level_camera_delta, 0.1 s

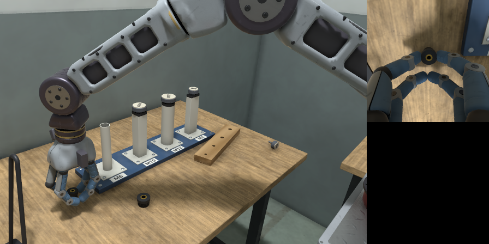R -219 460 541, -4 100 0, 70 3 72, 19, tips 18 -16 147, 18 20 147, -18 6 143, -18 -8 143. Base. Camera 1261, 2 44 90, 100 -6 0

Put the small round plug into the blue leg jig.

R519463521503500517485t501504499i500492497m500504502r500496502
